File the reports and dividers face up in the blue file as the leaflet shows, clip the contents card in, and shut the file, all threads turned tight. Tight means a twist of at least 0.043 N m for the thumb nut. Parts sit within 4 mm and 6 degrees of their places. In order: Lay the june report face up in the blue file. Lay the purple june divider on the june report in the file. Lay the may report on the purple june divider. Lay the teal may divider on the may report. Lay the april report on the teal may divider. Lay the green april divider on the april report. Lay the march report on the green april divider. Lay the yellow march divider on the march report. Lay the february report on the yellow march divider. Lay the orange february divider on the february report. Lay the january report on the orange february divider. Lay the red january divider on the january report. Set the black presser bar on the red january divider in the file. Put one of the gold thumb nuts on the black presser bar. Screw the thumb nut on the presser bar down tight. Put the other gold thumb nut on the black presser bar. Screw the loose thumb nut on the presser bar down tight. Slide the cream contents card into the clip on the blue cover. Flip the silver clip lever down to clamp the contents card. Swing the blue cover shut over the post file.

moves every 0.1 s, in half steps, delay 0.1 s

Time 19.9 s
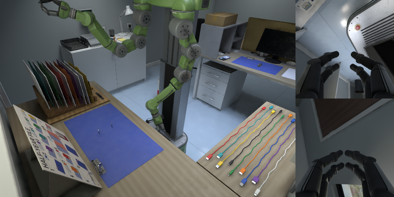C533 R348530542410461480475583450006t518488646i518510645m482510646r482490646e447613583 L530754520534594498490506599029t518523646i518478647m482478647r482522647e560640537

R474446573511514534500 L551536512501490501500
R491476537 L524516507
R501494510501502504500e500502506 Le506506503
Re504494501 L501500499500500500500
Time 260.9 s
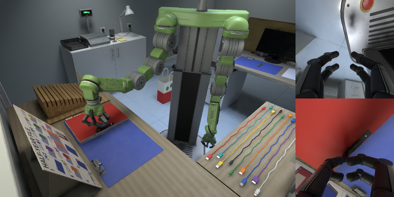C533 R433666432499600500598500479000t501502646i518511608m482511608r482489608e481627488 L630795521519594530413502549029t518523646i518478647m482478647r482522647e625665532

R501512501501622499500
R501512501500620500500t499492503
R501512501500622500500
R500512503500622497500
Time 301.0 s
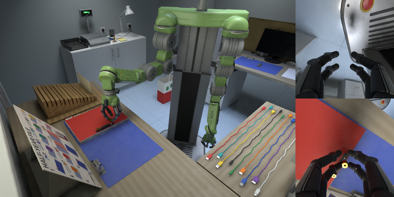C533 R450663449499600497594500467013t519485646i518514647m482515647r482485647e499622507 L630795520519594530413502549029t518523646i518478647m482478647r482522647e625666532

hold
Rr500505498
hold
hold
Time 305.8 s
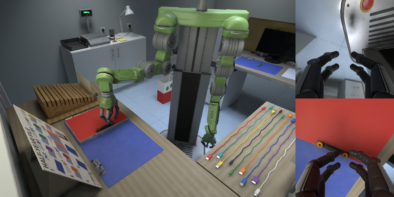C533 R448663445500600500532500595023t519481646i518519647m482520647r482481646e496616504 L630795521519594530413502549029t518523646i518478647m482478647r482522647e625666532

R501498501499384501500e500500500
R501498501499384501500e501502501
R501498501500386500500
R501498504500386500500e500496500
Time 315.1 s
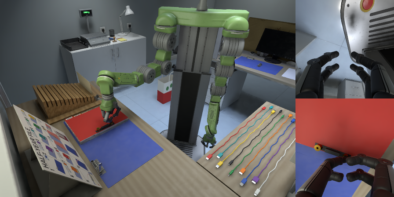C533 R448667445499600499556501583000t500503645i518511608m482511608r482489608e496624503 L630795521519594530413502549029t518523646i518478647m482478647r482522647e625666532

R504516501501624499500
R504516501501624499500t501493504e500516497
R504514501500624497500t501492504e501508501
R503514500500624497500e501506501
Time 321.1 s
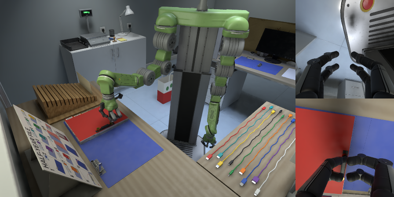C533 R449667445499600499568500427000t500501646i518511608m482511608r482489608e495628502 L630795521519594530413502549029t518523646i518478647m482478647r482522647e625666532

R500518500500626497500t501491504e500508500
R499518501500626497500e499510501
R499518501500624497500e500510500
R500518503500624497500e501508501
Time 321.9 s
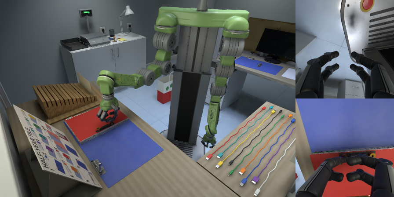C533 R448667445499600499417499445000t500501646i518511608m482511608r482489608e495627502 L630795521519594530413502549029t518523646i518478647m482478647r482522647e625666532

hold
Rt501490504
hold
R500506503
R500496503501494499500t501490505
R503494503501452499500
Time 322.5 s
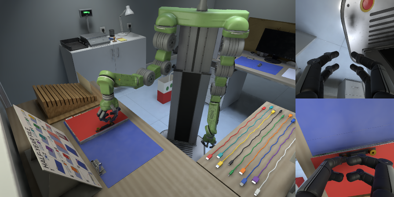C533 R448667445499600500414499449000t500500646i518511608m482511608r482489608e495627502 L630795521519594530413502549029t518523646i518478647m482478647r482522647e625666532

R504496504501408499500
R506498503501384499500
R504500504500378500500
R503500503500378500500t500494502e504476507
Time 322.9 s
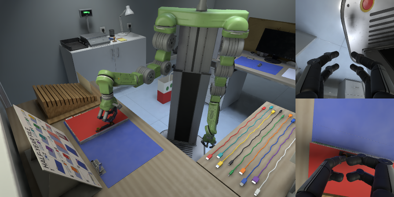C533 R448666445500600500455500411000t501497649i518511608m482511608r482489608e496624502 L630795520519594530413502549029t518523646i518478647m482478647r482522647e625666532

R503502503500380500500t499494501
R503502503501380499500t499496501
R500504503501378501500t499498500
R499502501500378500500t499500500
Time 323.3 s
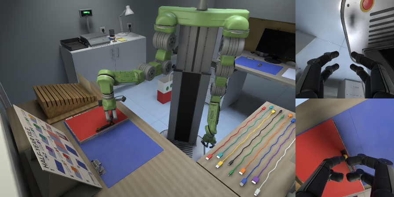C533 R449665445500600500541500409001t501495649i518511608m482511608r482489608e497619503 L630795521519594530413502549029t518523646i518478647m482478647r482522647e625665531

R500502503500378500500t499501499e500496500
R500502500500380500500t499502499
R500502500500380500500t500502499e500500500
R500500500500378500500t500502499e500504500
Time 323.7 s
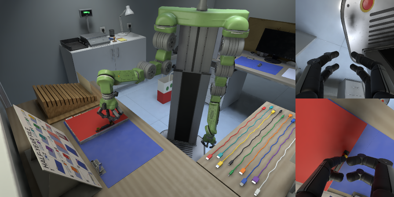C533 R449666445500600500597500476000t500496648i518511608m482511608r482489608e497617504 L630795520519594530413502549029t518523646i518478647m482478647r482522647e625665532

R501500501500378500500t500502499e500506500
R501498501499378501500e500504500
R501498501499378501500t500502499e501500501
R501498501501378501500t500501500e500502500
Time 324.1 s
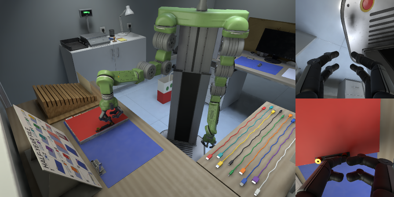C533 R448666445500600500579500561000t500499647i518511608m482511608r482489608e497617504 L630795520519594530413502549029t518523646i518478647m482478647r482522647e625666532

R501498501501380501500e501502499
R501498501500380500500
R501498501500378500500e501498501
R501500501500378500500e500506500
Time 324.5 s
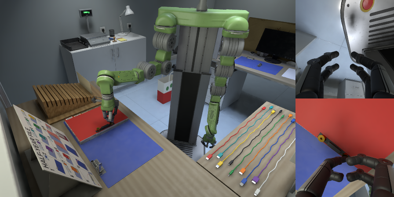C533 R448666445500600500502500600000t500500647i518511608m482511608r482489608e497617504 L630795520519594530413502549029t518523646i518478647m482478647r482522647e625666532

R503504503500386500500
R501510501500428500500
R503516503500482500500
R501516504500546500500
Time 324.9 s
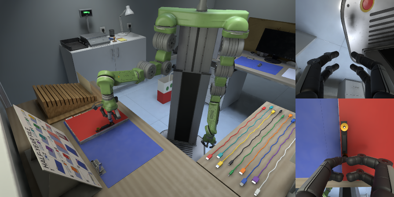C533 R448667445500600500433500574000t500501646i518511608m482511608r482489608e497616504 L630795520519594530413502549029t518523646i518478647m482478647r482522647e625666533

R501516504499596499500
R500516506500620497500
R500514506501624499500t501496502
R503514506501624499500
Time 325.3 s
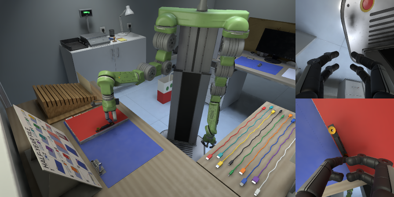C533 R448667445499600499482501598000t500503645i518511608m482511608r482489608e497620504 L630795520519594530413502549029t518523646i518478647m482478647r482522647e625666533

R504514504501624499500t501495503
R503514503500624497500
R503514503500626497500t500495503
R503514503500624497500t500494503
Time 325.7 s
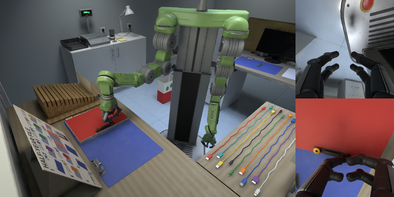C533 R448667445499600499565501576000t500503645i518511608m482511608r482489608e496625503 L630795521519594530413502549029t518523646i518478647m482478647r482522647e625666533

R504514501501624499500t500493504e500516500
R504514501501624499500e503506500
R504514501500624497500t500492504e501504501
R503516500500624497500e500506500
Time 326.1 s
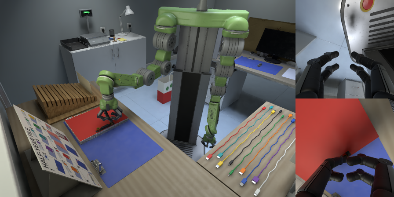C533 R448667445499600499600501496000t500502646i518511608m482511608r482489608e495628502 L630795521519594530413502549029t518523646i518478647m482478647r482522647e625666532

R503516500500624497500t500492504e500506500
R501516499501624499500e500508500
R500516500501626499500t501492504e500508500
R500516500500624497500e500508500
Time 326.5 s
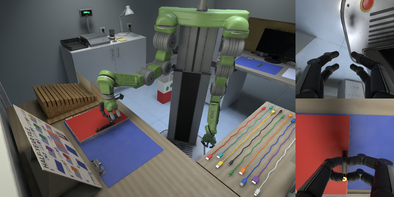C533 R449667445499600499559500419000t500501646i518511608m482511608r482489608e495627502 L630795521519594530413502549029t518523646i518478647m482478647r482522647e625666532

R499516501500624497500t501491504e500506500
R499518501500624497500e500506500
R500518503501624499500e500508500
R500518503501624499500e501508501
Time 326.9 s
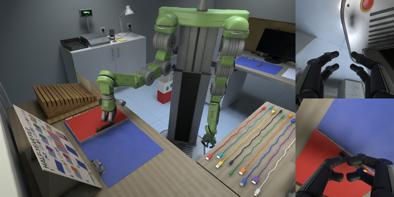C533 R449667445499600499474499403000t500500647i518511608m482511608r482489608e495627502 L630795521519594530413502549029t518523646i518478647m482478647r482522647e625666532

R500516503500618497500e500512500
R500516503500576497500
Rt501491504
R501516504501506499500
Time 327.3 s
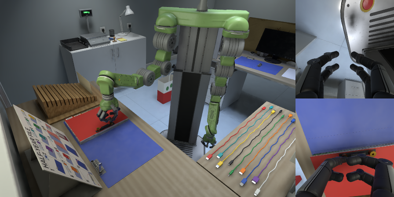C533 R448667445499600499415499448000t500501646i518511608m482511608r482489608e495628502 L630795520519594530413502549029t518523646i518478647m482478647r482522647e625666533

hold
Rt501490504
R501506504
R501496504501494499500
R501494501501452499500t501490504e504478504
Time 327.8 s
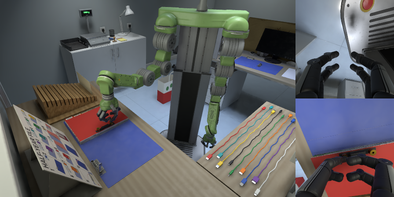C533 R448667445499600500414499449000t501500647i518511608m482511608r482489608e495628502 L630795520519594530413502549029t518523646i518478647m482478647r482522647e625666533

R504496501500406500500
R506498503500384500500t500494502
R504500504500380500500t500495502e506472506 Le501500501
R503500503500378500500t499496502
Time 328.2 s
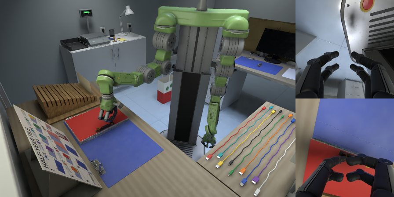C533 R448666445500600500465499406000t501496649i518511608m482511608r482489608e496623503 L630795520519594530413502549029t518523646i518478647m482478647r482522647e625665531

R503502503501378501500t499498501
R500502503501380501500t499499500
R499502501500380500500t499499500
R499502501500378500500t499500499e500494500
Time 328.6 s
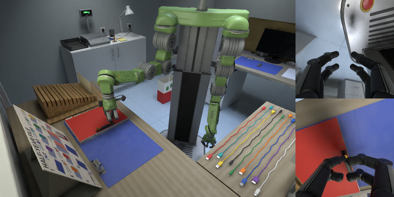C533 R449666445500600500551500414000t501496649i518511608m482511608r482489608e497618504 L630795521519594530413502549029t518523646i518478647m482478647r482522647e625665532

R500502500501378501500t499501499
R500502500501380501500t499501499e499502499
R500500500500380500500t499501499e499506499
R501498501500378500500t500502499
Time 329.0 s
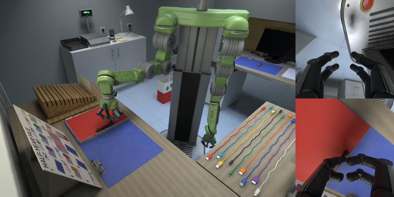C533 R449666445500600500599500487000t500498647i518511608m482511608r482489608e497617504 L630795521519594530413502549029t518523646i518478647m482478647r482522647e625666532

R501498501500378500500e500498500
R501498501500378500500e500504500
R501498501500378500500t500501500e500502500
R501498501500380500500e501498501
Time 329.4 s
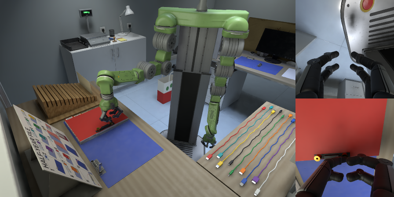C533 R448666445500600500572500569000t500499647i518511608m482511608r482489608e497617504 L630795520519594530413502549029t518523646i518478647m482478647r482522647e625666533

R501498501499380501500e501502501
R501498501499378501500e501502501
R501500504500378500500e500500500
R503500503500378500500e500502500
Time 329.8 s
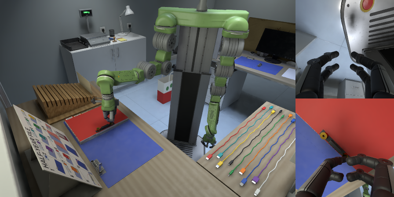C533 R448666445500600500491500600000t500500647i518511608m482511608r482489608e497617504 L630795520519594530413502549029t518523646i518478647m482478647r482522647e625666533

R501504501500386500500
R501510501500428500500
R501516501500482500500
R501516504500546500500t501499501
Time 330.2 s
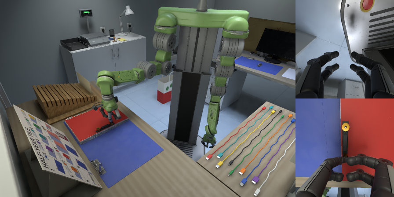C533 R449667445500600500432500574000t500501646i518511608m482511608r482489608e497616504 L630795520519594530413502549029t518523646i518478647m482478647r482522647e625666533

R500516506500596500500
R500516506501620499500t501497502
R501514504501624499500t500496502
R501514504501624499500
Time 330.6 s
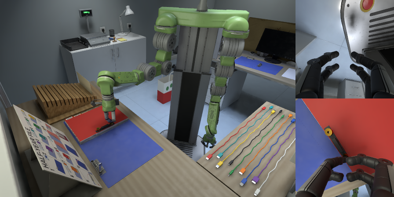C533 R448667445499600499493501600000t500503645i518511608m482511608r482489608e497620504 L630795520519594530413502549029t518523646i518478647m482478647r482522647e625666533

R503514506501624499500t500494503
R504514504500624497500
R503514503500624497500t501494503
R504514501501624499500t501493504
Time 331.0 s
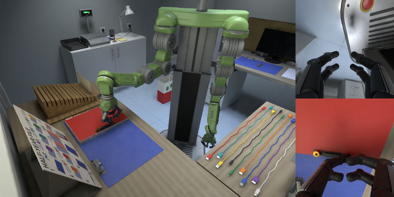C533 R448667445499600499573501568000t500502645i518511608m482511608r482489608e496625503 L630795521519594530413502549029t518523646i518478647m482478647r482522647e625666533

R504514501501626499500e500518497
R504514501501624499500e501510501
R504516501500624497500t500492504e501506501
R503516500500624497500e501506501
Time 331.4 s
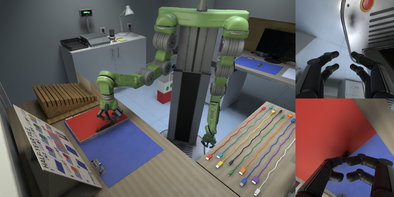C533 R448667445499600499599501485000t500502646i518511608m482511608r482489608e495628502 L630795521519594530413502549029t518523646i518478647m482478647r482522647e625666533

R501516501500624497500t500492504e501506501
R501516501501624499500t500492504e500508500
R500516500501624499500t500491504e500510500
R500516500501624499500e500508500
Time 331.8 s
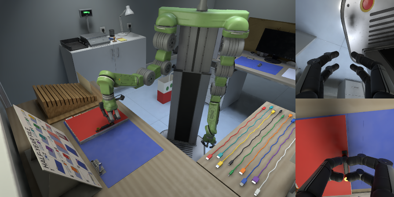C533 R449667445499600499550500413000t500501646i518511608m482511608r482489608e495627502 L630795521519594530413502549029t518523646i518478647m482478647r482522647e625666533

R500516500500626497500e500508500
R499516501500626497500e501508501
R500516503501624499500t501491504e500510500
R500516503501624499500e501512501 Le500498494
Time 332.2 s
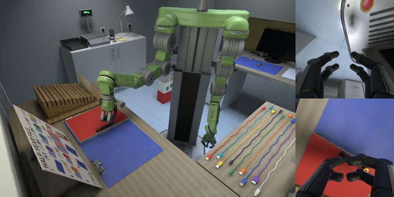C533 R449667445499600499463499407000t500501646i518511608m482511608r482489608e495628502 L630795521519594530413502549029t518523646i518478647m482478647r482522647e625666533

R500516503500616497500t501491505e500514500
R501516504500574497500
R501516504501530499500
Rt501490505
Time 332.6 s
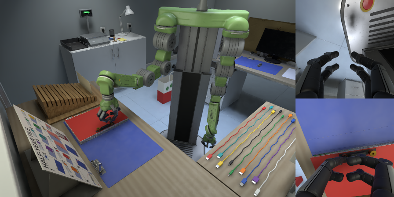C533 R449667445499600499414499449000t500502646i518511608m482511608r482489608e495629502 L630795521519594530413502549029t518523646i518478647m482478647r482522647e625666532

hold
R500516503t502489505
R500506503
R501496504501494499500
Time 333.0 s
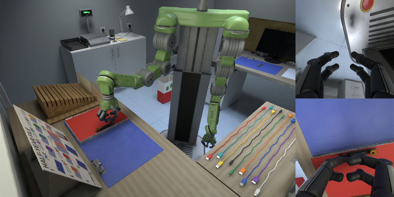C533 R448667445499600500414499449000t500501647i518511608m482511608r482489608e495629502 L630795521519594530413502549029t518523646i518478647m482478647r482522647e625666532

R503496503501454499500t501488504e503480506
R504498501500410500500
R506498503500390500500
R504500504500384500500t499493502e504474507 Le501500501
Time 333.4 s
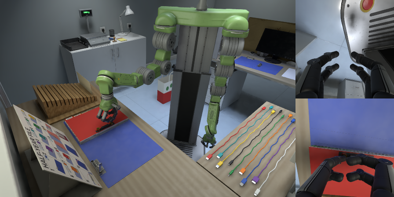C533 R448666445499600500444499417000t501497649i518511608m482511608r482489608e496625502 L630795520519594530413502549029t518523646i518478647m482478647r482522647e625665531

R504500504501384499500
R503502503501384499500t499495501
R500502503500384500500
R500504503500384500500t499498500
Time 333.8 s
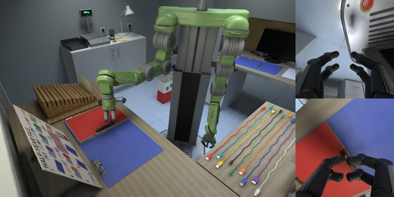C533 R449666445500600500526500403001t501494649i518511608m482511608r482489608e496620503 L630795521519594530413502549029t518523646i518478647m482478647r482522647e625665531

R500502503500384500500t499499500
R500502503501384501500t499500500e501496501
R499502501501384501500t500501500
R500502500500384500500t500502499e500502500
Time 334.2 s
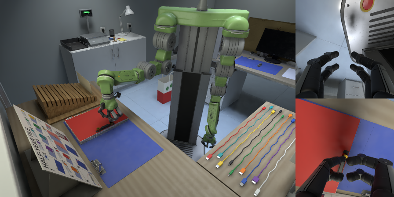C533 R448666446500600500590500456000t500495648i518511608m482511608r482489608e497617504 L630795520519594530413502549029t518523646i518478647m482478647r482522647e625665531

R501502499500384500500t500502499
R503502500500382500500t500503499e501500501
R503500500500382500500e500504500
R501500501500384500500t500502499e500506500
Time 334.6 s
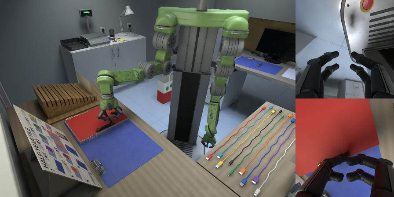C533 R449666445500600500592500540000t500498647i518511608m482511608r482489608e497616504 L630795521519594530413502549029t518523646i518478647m482478647r482522647e625666532

R501496501500384500500e500500500
R501496501500384500500e500500500
R501500501500384500500
R501504501500392500500
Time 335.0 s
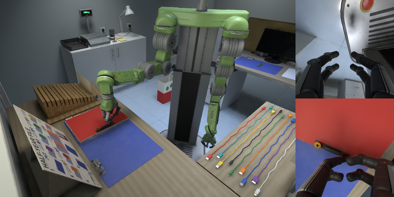C533 R448666445500600500530500595000t500500646i518511608m482511608r482489608e497617504 L630795520519594530413502549029t518523646i518478647m482478647r482522647e625666533

R501510501499432501500
R503514503499484501500
R501514504500546500500t500499501
R501514504500594497500
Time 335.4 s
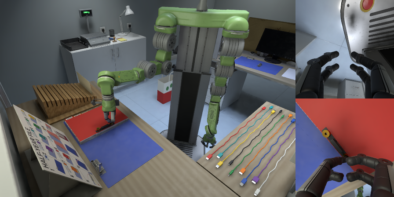C533 R448667445499600499495501600000t500501645i518511608m482511608r482489608e497616504 L630795521519594530413502549029t518523646i518478647m482478647r482522647e625666533

R501514504500618497500t500498502e499520499
R503514503501624499500
R504512504501626499500t500496503
R506512503501626499500t500495503
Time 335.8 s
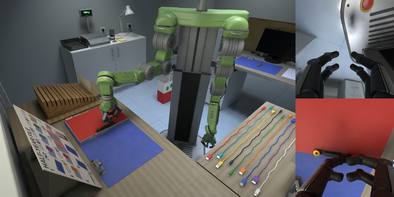C533 R448667445499600499571501571000t500503645i518511608m482511608r482489608e497619504 L630795521519594530413502549029t518523646i518478647m482478647r482522647e625666532

R506514503500624497500t500494504
R504514501500624497500
R504514501500624497500t500493504
R503516500501624499500
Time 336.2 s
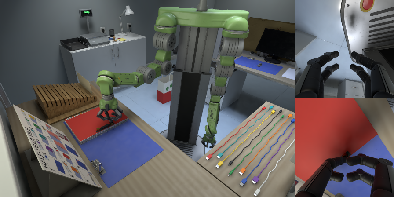C533 R448667446499600499599501488000t500503646i518511608m482511608r482489608e496624503 L630795521519594530413502549029t518523646i518478647m482478647r482522647e625666533

R501518499501624499500t501493503e499520496
R501520499500624497500e499516499
R501522499500624497500t501492503e500516500 Le499498496
R501524499501626499500t501492504e500516500
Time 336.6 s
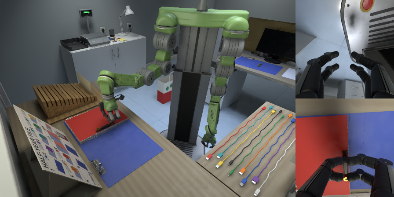C533 R448667446499600499553499415000t500502646i518511608m482511608r482489608e495628502 L630795521519594529413502549029t518523646i518478647m482478647r482522647e625666533

R500524500503626497500t501491504e500514500
R500526500501624496500e500516500
R500526500500624497500e501514501
R499526501500616497500e503514503
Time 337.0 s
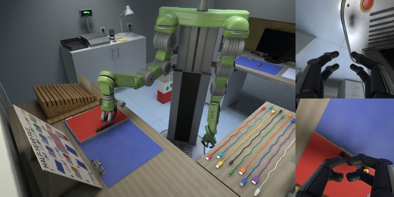C533 R449667445499600499467499406000t500501646i518511608m482511608r482489608e495629502 L630795521518594530413502549029t518523646i518478647m482478647r482522647e625666532

R500526503501574496500t501491505
R500526503503530497500
Rt501490505
hold
